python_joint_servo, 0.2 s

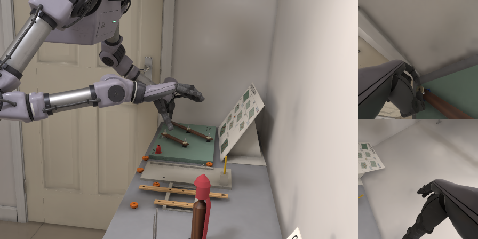R joints -35 30 140 -161 20 168, 351 -149 346, 70 8 -71, 60 48 64, 96, tips 15 -12 123, 26 105 124, 5 106 125, -16 106 122, -40 102 103. L joints -21 39 71 1 -61 116, 211 683 51, 5 3 -100, 26 -96 -2, 6, tips 16 -31 109, 22 -59 110, 5 -45 64, -12 -42 57, -28 -40 52. Torso joints 579. Base. Camera 443 -1261 690, -9 95 -31, 99 11 6
right.servo_j([-0.618, 0.519, 2.450, -2.815, 0.357, 2.938])
right.gripper.move(0.096)
right.move_thumb(0.015, -0.012, 0.123)
right.move_index(0.026, 0.105, 0.124)
right.move_middle(0.005, 0.106, 0.125)
right.move_ring(-0.016, 0.106, 0.122)
right.move_little(-0.040, 0.102, 0.103)
left.servo_j([-0.361, 0.684, 1.235, 0.025, -1.070, 2.026])
left.gripper.move(0.006)
left.move_thumb(0.016, -0.031, 0.109)
left.move_index(0.022, -0.059, 0.110)
left.move_middle(0.005, -0.045, 0.064)
left.move_ring(-0.012, -0.042, 0.057)
left.move_little(-0.028, -0.040, 0.052)
torso.move(0.579)
base.move(0.000, 0.000, 0.000)

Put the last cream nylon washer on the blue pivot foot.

left.servo_j([-0.343, 0.670, 1.206, 0.012, -1.054, 2.019])
left.gripper.move(0.000)
left.move_thumb(0.016, -0.035, 0.107)
left.move_index(0.022, -0.054, 0.107)
left.move_little(-0.027, -0.040, 0.052)
